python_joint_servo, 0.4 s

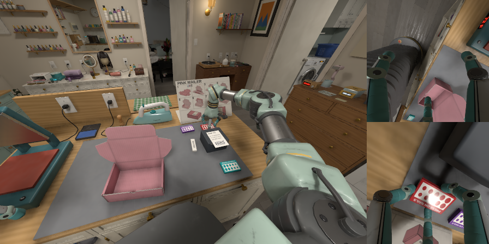R joints 93 53 -107 56 -108 93 79, 561 -512 899, 0 0 -100, 26 96 0, 60, tips 0 -37 146, 34 19 146, -33 19 146. L joints 145 60 -124 130 -94 106 67, 333 290 1108, 0 0 -100, 77 64 0, 142, tips 0 82 147, 71 -41 147, -71 -41 147. Torso joints 363. Base. Head -30 37. Camera 101 -44 1412, 69 -40 -61, -50 -87 0
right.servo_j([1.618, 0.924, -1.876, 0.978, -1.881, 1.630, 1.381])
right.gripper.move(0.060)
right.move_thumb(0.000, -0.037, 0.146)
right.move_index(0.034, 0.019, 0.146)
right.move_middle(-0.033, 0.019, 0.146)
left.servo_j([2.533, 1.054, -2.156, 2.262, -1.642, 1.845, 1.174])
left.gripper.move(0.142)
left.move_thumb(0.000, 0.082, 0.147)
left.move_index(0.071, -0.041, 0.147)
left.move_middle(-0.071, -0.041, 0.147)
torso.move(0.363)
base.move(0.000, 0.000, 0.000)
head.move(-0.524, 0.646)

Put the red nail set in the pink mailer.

right.servo_j([1.827, 1.000, -1.918, 1.222, -1.958, 1.804, 1.411])
right.gripper.move(0.046)
right.move_thumb(0.000, -0.031, 0.145)
right.move_index(0.023, 0.014, 0.144)
right.move_middle(-0.022, 0.015, 0.144)
left.servo_j([2.533, 1.055, -2.156, 2.263, -1.642, 1.845, 1.175])
left.move_index(0.071, -0.041, 0.146)
